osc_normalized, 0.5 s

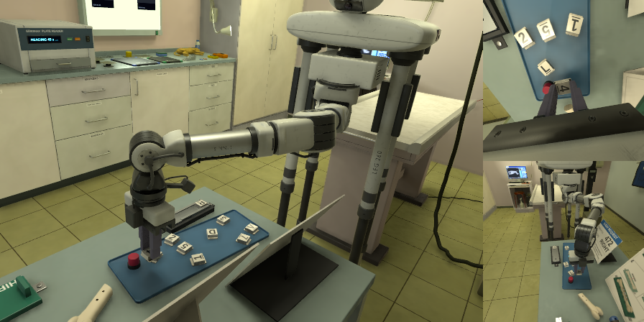R 884 -160 69, 1 -1 -100, 20 98 0, 25. Camera 1306 279 552, -80 -44 -41, -52 85 8

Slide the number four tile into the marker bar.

[-0.577, -0.417, -0.014, -0.003, -0.003, 0.048, 0.66]
